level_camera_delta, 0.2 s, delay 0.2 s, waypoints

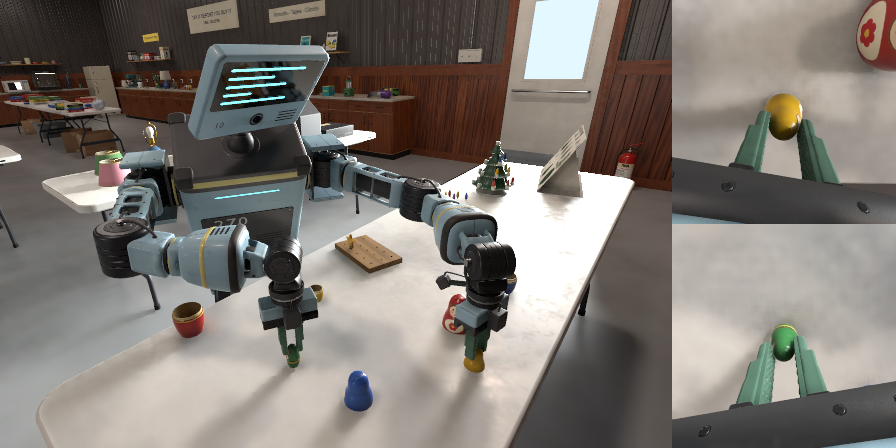R -109 547 628, 0 100 0, 94 0 33, 21. L 276 554 615, 0 100 1, 80 -1 60, 29. Base. Camera 598, -1 39 92, 100 3 0

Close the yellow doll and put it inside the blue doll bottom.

R500498500500500500480 L500494500500502500471 B500500500
